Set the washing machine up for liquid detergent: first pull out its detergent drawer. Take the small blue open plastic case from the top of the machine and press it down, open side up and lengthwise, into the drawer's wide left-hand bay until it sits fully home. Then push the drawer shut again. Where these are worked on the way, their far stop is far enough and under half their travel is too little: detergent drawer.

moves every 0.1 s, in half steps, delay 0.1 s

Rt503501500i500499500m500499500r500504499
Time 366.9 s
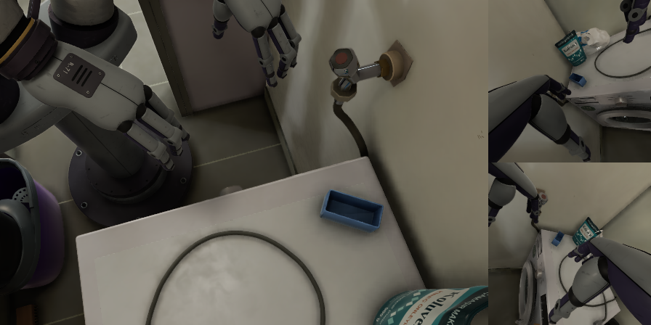C569 R458606306500600500593500463106t516488636i528615637m505616638r482616634 L495617343499600500426500567106t517512636i528385637m505384638r482384634

Rt500511501i500502499m500484501r499513496
Rt499512501i499487503m500482501r499513496
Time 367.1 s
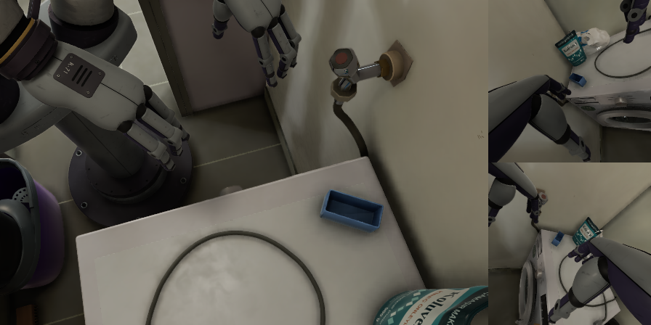C569 R458606306500600500593500463106t518489636i528614637m506615638r482618633 L495617343499600499426500567106t517512636i528385637m506384638r482384634

Ri498482504m500486502
Ri498482503m500482498
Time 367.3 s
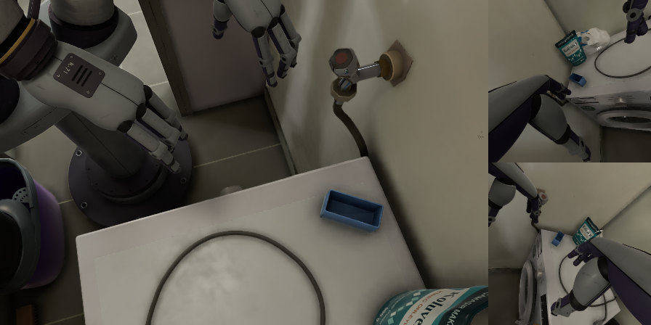C569 R458606306500600500593500463089t517499637i528608639m506600639r481628630 L495617343499600500426500567106t517512636i528385637m506384638r482384634

Ri498482502m500482498
Ri498482500m500482497
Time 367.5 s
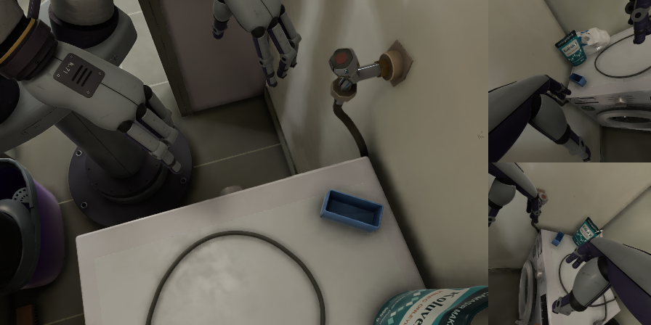C569 R458606306500600500593500463077t516500637i527596641m505590639r481629630 L495617343499600500426500567106t517512636i528385637m505384638r482384634

Ri498482499m500483495
Ri498482498m500483494
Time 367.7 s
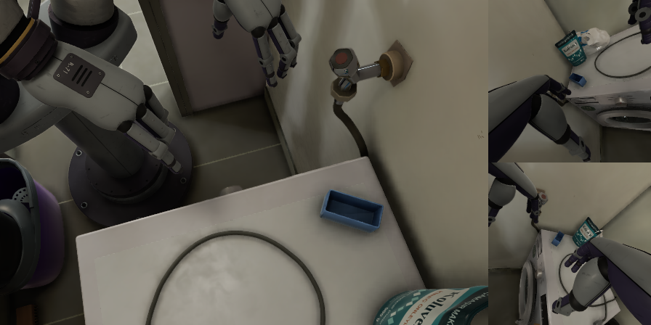C569 R458606306500600500593500463065t516500637i525584641m506579637r481629630 L495617343499600500426500567106t517512636i528385637m506384638r482384634

Ri498482497m500484493
Ri498483495m500485492
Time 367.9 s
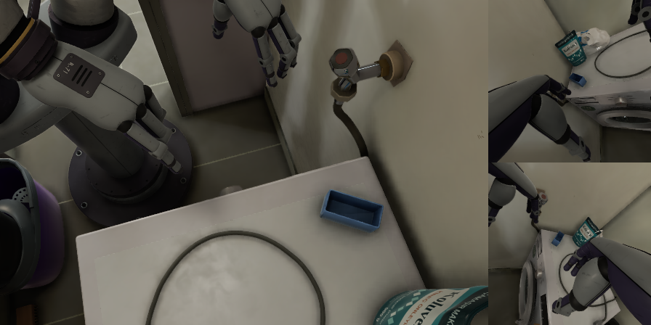C569 R458606306500600500593500463054t516500637i524572640m506568632r481629630 L495617343499600500426500567106t517512636i528385637m506384638r482384634

Ri499483494m500486491
Ri499483493m500486490
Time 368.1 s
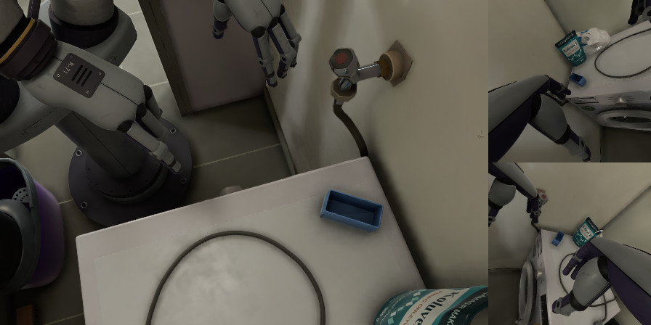C569 R458606306500600500593500463041t516500637i523558636m506556626r481629630 L495617343499600500426500567106t517512636i528385637m505384638r482384634

Ri499484492m500487489 Li500501500r500501500
Ri499489493m500488489 L502504499498502501500t500494501i499506501m500506500r501506500
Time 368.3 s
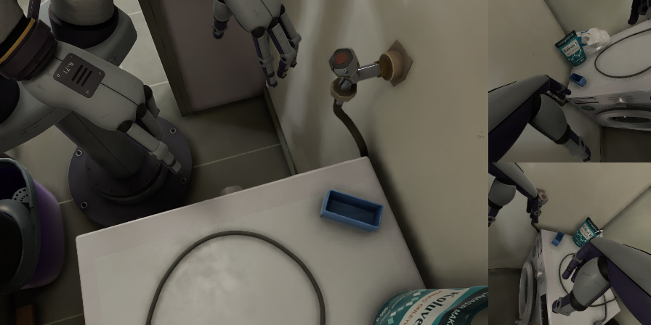C569 R458606306500600500593500463033t516500637i522550633m505549621r481629630 L495617343499600500426500567106t517512636i528385637m505384638r482384634

Ri500493495m500489488 L503512497494506500500t500489501i499511501m500512500r501512500
Ri500495495m500490487 L506522494487512500500t500488501i499513500m500512500r501512500
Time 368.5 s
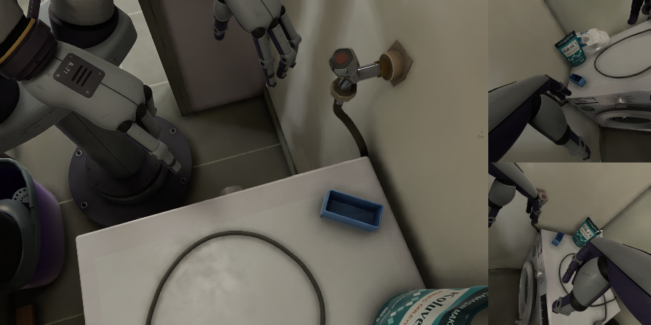C569 R458606306500600500593500463025t516500637i522543628m505541614r481629630 L496618343499600498427501568104t517508637i528389638m505388638r483388634

Ri500496496m500491487 L510532491484516501500t500488500i499511500m500512500r501512500
Ri500497496m500492487 L511540488479520500500t500493500i499505500m500505500r500505500
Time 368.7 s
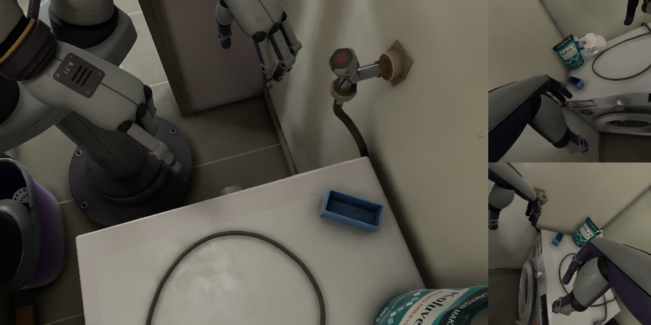C569 R458606306500600500593500463021t516500637i522540625m506535605r481629630 L496621342499600493430504572087t517500637i527398638m505396638r483396634

Ri500497496m500494486 L513544487475522500500t500489501i500505501m500504500r501506500
Ri500497496m500496488 L513548487470522499500t500499500i500502500m500502500r500502500
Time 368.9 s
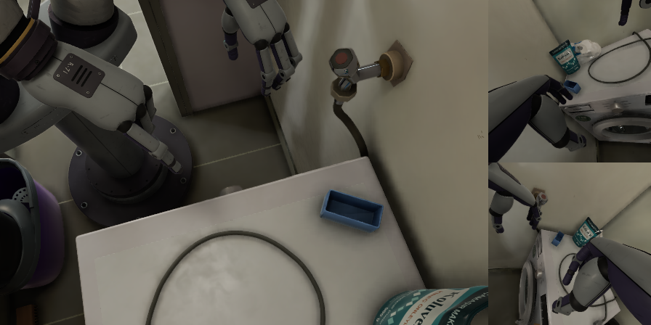C569 R458606306500600500593500463017t516500637i522538622m506530597r481629630 L497625340498599485436510576078t517495637i527402638m506400638r484400634

Ri500497495m500498490 L515550487470520497500t500498500i500503500m500505500r500504500
R508506498i500498496m500500494 L517550486472518497500
